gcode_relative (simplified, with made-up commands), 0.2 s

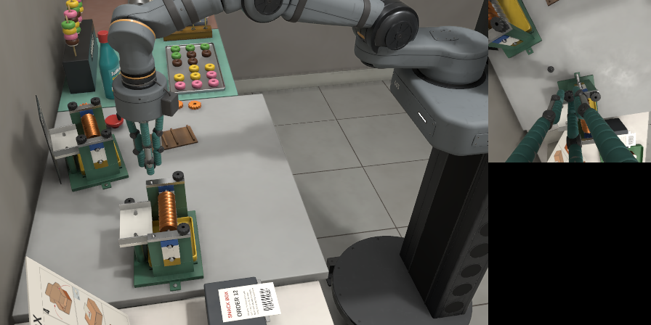R 719 48 161, 2 -1 -100, -86 -52 -2, 22. Base. Camera 648 866 821, -12 -76 -64, -99 16 0

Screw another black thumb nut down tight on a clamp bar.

G91 G1 X0.7 Y16.0 Z-2.6 A0.0 B0.0 C14.9 S18.0
